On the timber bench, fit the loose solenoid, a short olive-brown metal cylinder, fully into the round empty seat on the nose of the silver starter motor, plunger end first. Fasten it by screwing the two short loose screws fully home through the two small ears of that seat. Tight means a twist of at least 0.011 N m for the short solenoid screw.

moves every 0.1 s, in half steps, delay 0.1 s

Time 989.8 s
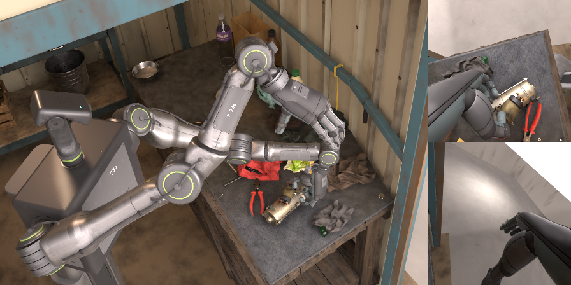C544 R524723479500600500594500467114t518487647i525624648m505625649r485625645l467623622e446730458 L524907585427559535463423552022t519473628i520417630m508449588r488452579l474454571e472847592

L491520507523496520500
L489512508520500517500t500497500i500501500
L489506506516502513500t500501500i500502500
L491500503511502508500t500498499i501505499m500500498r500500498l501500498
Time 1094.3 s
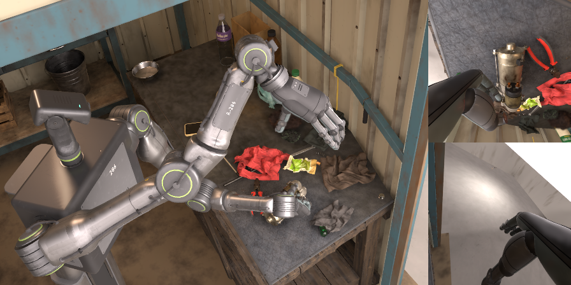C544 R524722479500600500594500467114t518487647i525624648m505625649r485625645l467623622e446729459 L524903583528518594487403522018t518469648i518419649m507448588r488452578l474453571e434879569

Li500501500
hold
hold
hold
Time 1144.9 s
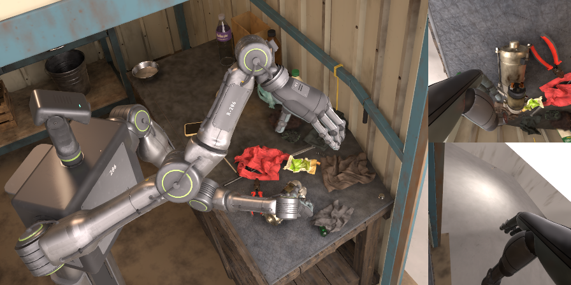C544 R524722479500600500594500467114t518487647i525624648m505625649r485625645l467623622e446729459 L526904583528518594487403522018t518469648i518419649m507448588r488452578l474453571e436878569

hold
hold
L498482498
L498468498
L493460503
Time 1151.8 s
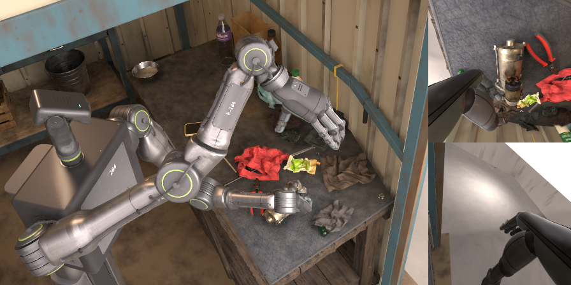C544 R523722479500600500594500467114t518487647i525624648m505625649r485625645l467623622e446729459 L524898585528518594487403523018t518469648i518419649m507448588r488452578l474453571e435878572

L496516499
L503518490
L508516487
L506516489
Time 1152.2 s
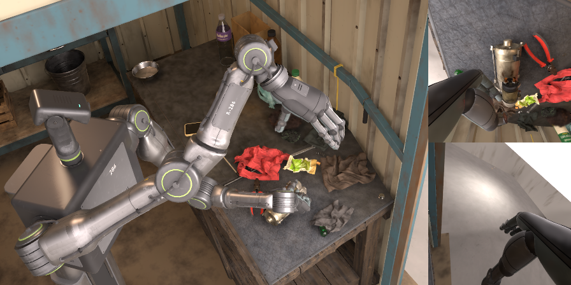C544 R523722479500600500594500467114t518487647i525624648m505625649r485625645l467623622e446729459 L524901585528518594487403522015t518469648i519424648m507448588r488452578l474453571e435878571

L501518494i499494501
L496520501i499495501
L491520509i499496500
L486518512
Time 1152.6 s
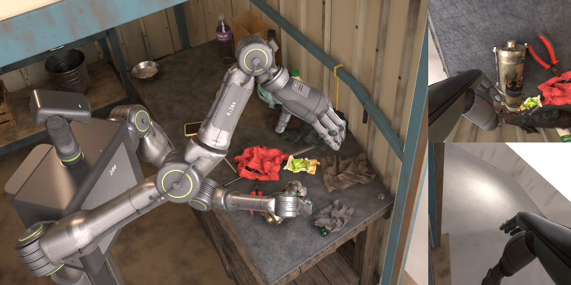C544 R524722479500600500594500467114t518487647i525624648m505625649r485625645l467623622e446729459 L525904585528518594487403522018t518469648i518418650m507448588r488452578l474453571e435878570

L486514510
L493510503i500501500
L503504492i500502500
L511492483
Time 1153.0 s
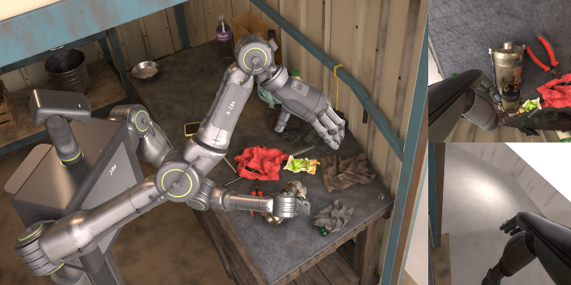C544 R523722479500600500594500467114t518487647i525624648m505625649r485625645l467623622e446729459 L523907586528518594487403522018t518469648i518418649m507448588r488452578l474453571e433879571

L515480480i500501500
L513478484
hold
hold
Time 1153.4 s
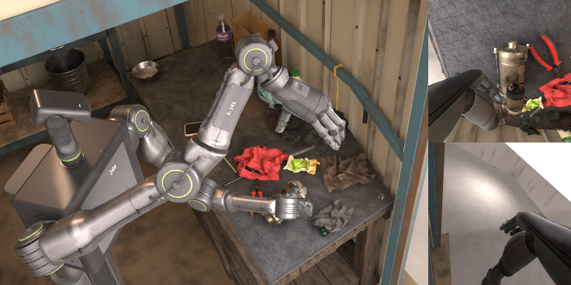C544 R524722479500600500594500467114t518487647i525624648m505625649r485625645l467623622e446729459 L526905584528518594487403522018t518469648i518419649m507448588r488452578l474453571e436878569

hold
hold
hold
L498482498
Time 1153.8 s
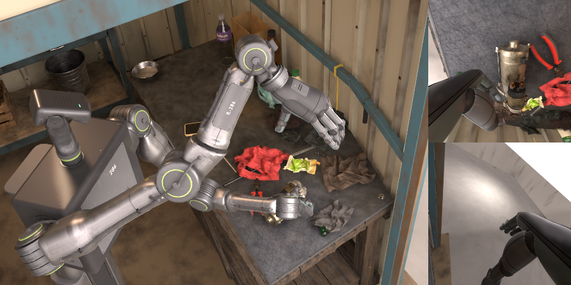C544 R523722479500600500594500467114t518487647i525624648m505625649r485625645l467623622e446729459 L526904583528518594487403522018t518469648i518419649m507448588r488452578l474453571e436878569

L498468498
L493458503
L486462510
L481476517
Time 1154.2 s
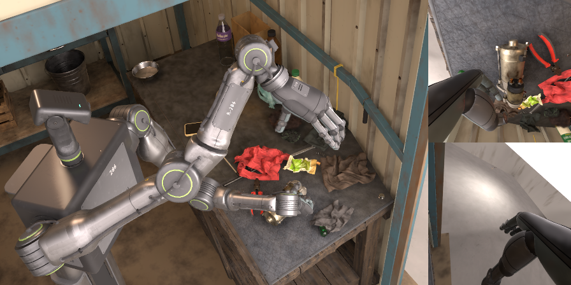C544 R524722479500600500594500467114t518487647i525624648m505625649r485625645l467623622e446729459 L526899584528518594487403522018t518469648i518419649m507448588r488452578l474453571e436877570

L479492519
L486506512
L496516501
L505518491
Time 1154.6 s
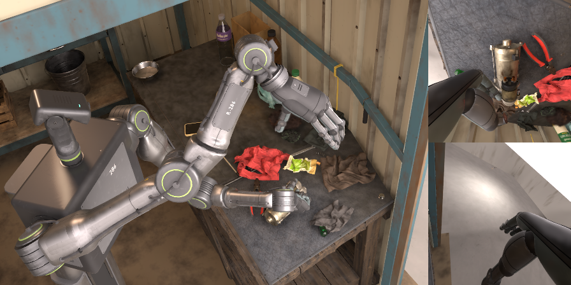C544 R523722479500600500594500467114t518487647i525624648m505625649r485625645l467623622e446729459 L524899586528518594487403522017t518469648i518420649m507448588r488452578l474453571e435878572

L508516485
L506516487
L501518492i499493501
L496520501
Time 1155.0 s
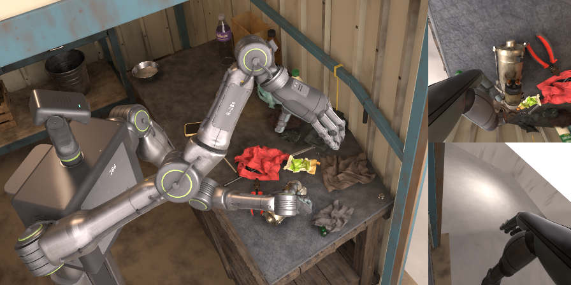C544 R524722478500600500594500467114t518487647i525624648m505625649r485625645l467623622e446729459 L525903584528518594487403522017t518469648i518421649m507448588r488452578l474453571e435878570

L491518509i499496501
L486518512
L486514510i500501500
L493510503
